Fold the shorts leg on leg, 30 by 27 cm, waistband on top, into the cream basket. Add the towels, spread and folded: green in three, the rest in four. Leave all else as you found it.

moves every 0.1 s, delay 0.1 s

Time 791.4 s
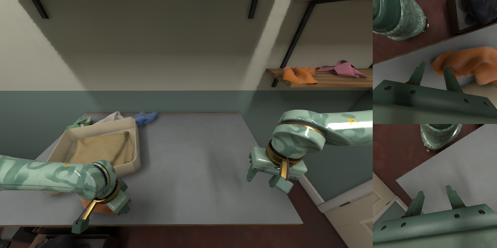C541 R559603296500600499404501526055e623524272 L443635289496600503414495551047e378554274 E500540

L500509500
hold
L500501499
hold
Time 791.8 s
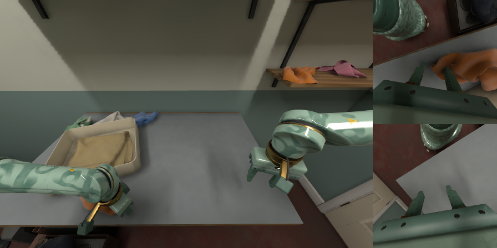C541 R559603296500600499404501526055e623524272 L443640289496600503414495551046e379556275 E500540

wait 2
L500500500
L500501500500500501500
L500502500
L499503500500500500500
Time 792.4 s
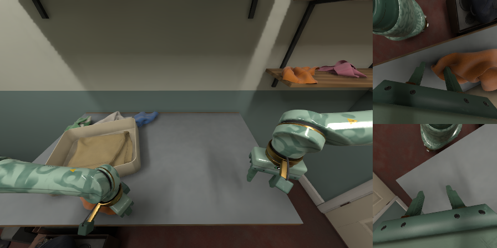C541 R559603296500600499404501526055e623524272 L443640289495600503414494551046e380556275 E500540

L499503500
hold
L500502500
hold
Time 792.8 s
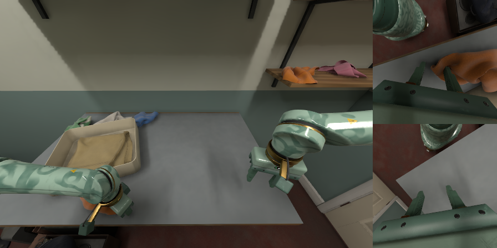C541 R559603296500600500404500526055e623524272 L443641289495600503414494551046e380557275 E500540

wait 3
L499502500500500500460
L499502500500500500460
L500501499500500500460
L502501497499500499493
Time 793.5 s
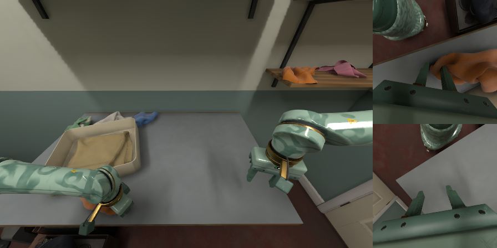C541 R559603296500600499404501526055e623524272 L442641289494600504414493551014e380557275 E500540

hold
L502502498
hold
hold
hold
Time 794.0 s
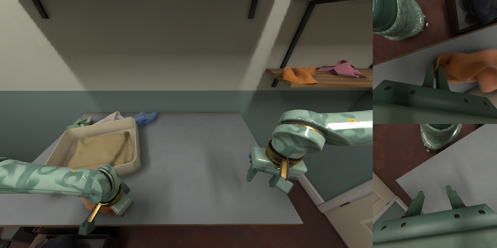C541 R559603296500600499404501526055e623524272 L442641289495600503414494551007e380557275 E500540

hold
hold
hold
hold
hold
hold
hold
hold
hold
hold
hold
hold
hold
hold
hold
hold
hold
hold
hold
hold
hold
hold
hold
hold
hold
L502503498
hold
L502502498
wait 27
L502493498
L502483498499500498500
L502472499499499497500
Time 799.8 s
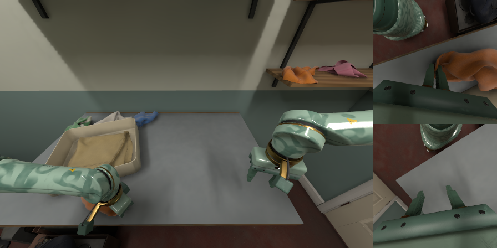C541 R559603296500600499404501526055e623524272 L443639289495600503414494551007e380556275 E500540

L503465500498499497500
L503463501498499498500
L504463501498499498500
L504463501499499498500
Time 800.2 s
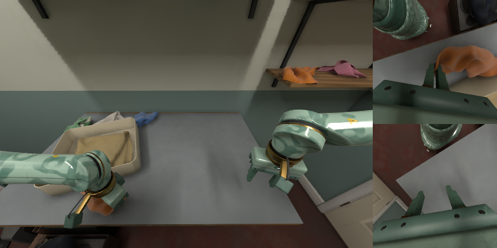C541 R559603296500600499404501526055e623524272 L444624289499600501413498550006e377549272 E500540

L504463502501498498500
L506464505503497497500
L507464507504496497500
L508464509505496498500
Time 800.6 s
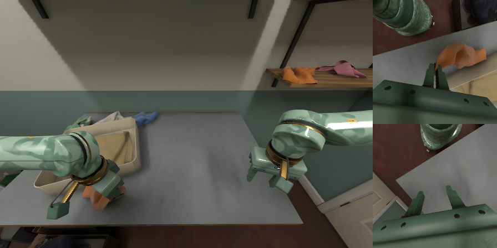C541 R559603296500600499404501526055e623524272 L446608291503600504411501546006e375541270 E500540

L510464511506495497500
L511465512506495497500
L511465513506496498500
L512466514506496498500
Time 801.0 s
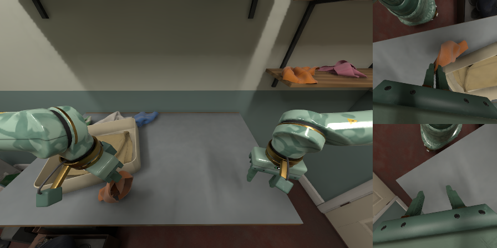C541 R559603296500600499404501526055e623524272 L449594295506599512409500541006e376533270 E500540

L513466515506496497500
L513467515506496497500
L513468515506496497500
L514468515508495497500
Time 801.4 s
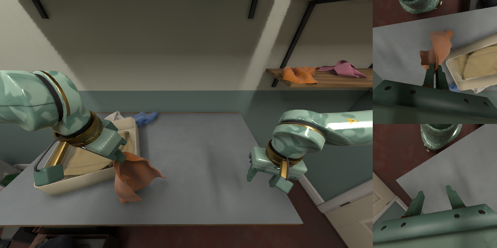C541 R559603296500600499404501526055e623524272 L456578302509597522406500534006e380524272 E500540

L515469515509496497500
L516469516510496497500
L516470517510496497500
L517470518510496497500
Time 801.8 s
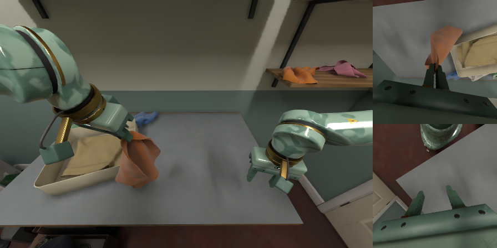C541 R559603296500600499404501526055e623524272 L462564310511593536404500528006e385517274 E500540

L518470519511496497500
L519471519511496497500
L520471519510495497500
L520472520510495497500
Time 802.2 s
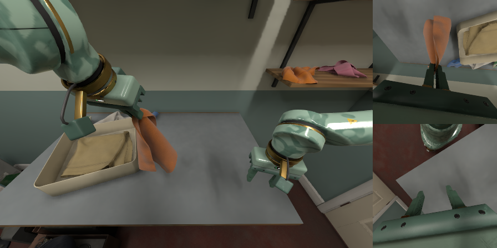C541 R559603296500600499404501526055e623524272 L470551318512586551402500522006e391509277 E500540

L520473520510496498500
L516479515508497498500
L510486510506498499500
L504494504
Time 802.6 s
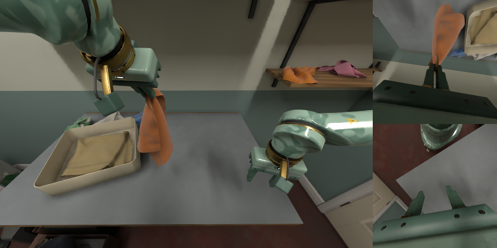C541 R559603296500600499404501526055e623524272 L477542325511579561401500517006e400503279 E500540

L501498501
L500500500501500499500
L500500499
hold
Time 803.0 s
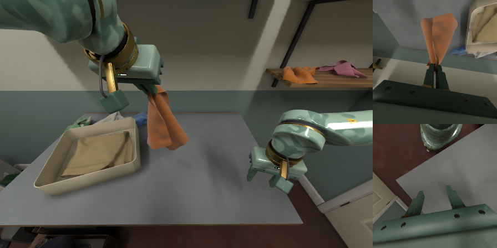C541 R559603296500600499404501526055e623524272 L479540327511577563401501516006e401502280 E500540

hold
hold
hold
hold
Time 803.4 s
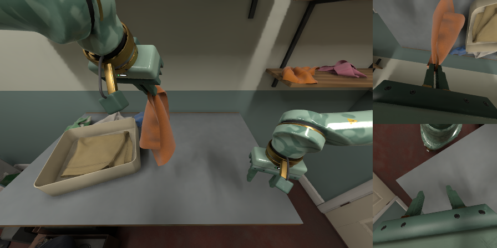C541 R559603296500600499404501526055e623524272 L479540326511577563401501516006e401502280 E500540

hold
hold
hold
hold
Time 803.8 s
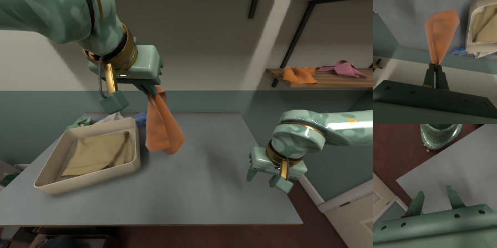C541 R559603296500600499404501526055e623524272 L479540326511577563401501516006e401502280 E500540

hold
hold
hold
hold
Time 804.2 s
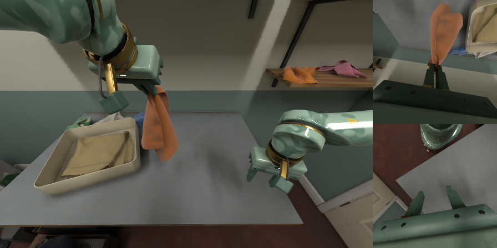C541 R559603296500600499404501526055e623524272 L479540326511577563401501516006e401502280 E500540

hold
hold
hold
hold
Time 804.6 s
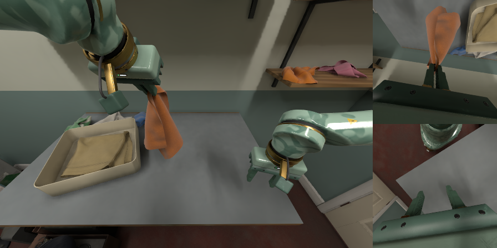C541 R559603296500600499404501526055e623524272 L479540326511577563401501516006e401502280 E500540

hold
hold
hold
hold
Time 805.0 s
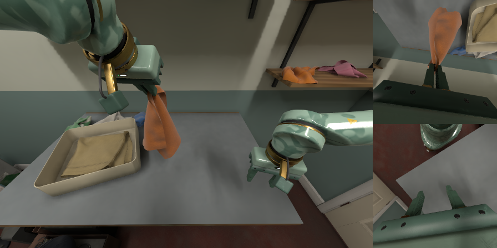C541 R559603296500600499404501526055e623524272 L479540326511577563401501516006e401502280 E500540

hold
hold
hold
hold
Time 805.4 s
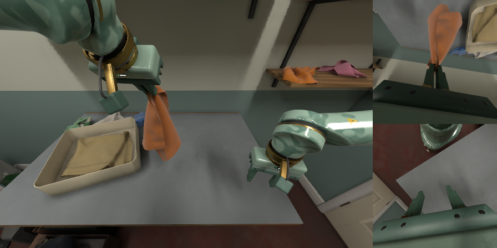C541 R559603296500600499404501526055e623524272 L479540326511577563401501516006e401502280 E500540

hold
hold
hold
hold
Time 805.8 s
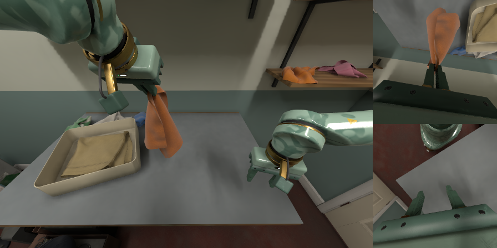C541 R559603296500600499404501526055e623524272 L479540326511577563401501516006e401502280 E500540

hold
hold
hold
hold
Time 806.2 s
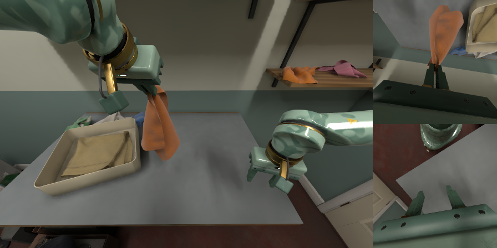C541 R559603296500600499404501526055e623524272 L479540326511577563401501516006e401502280 E500540

hold
hold
hold
hold
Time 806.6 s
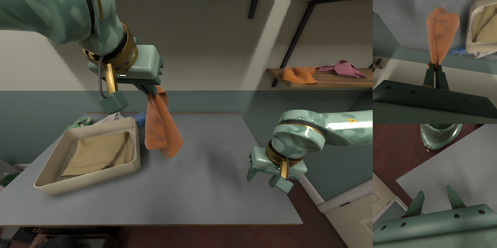C541 R559603296500600499404501526055e623524272 L479540326511577563401501516006e401502280 E500540

hold
hold
hold
hold
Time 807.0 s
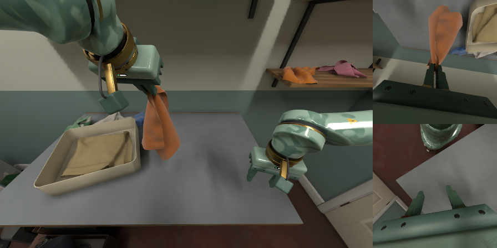C541 R559603296500600499404501526055e623524272 L479540326511577563401501516006e401502280 E500540

hold
hold
hold
hold
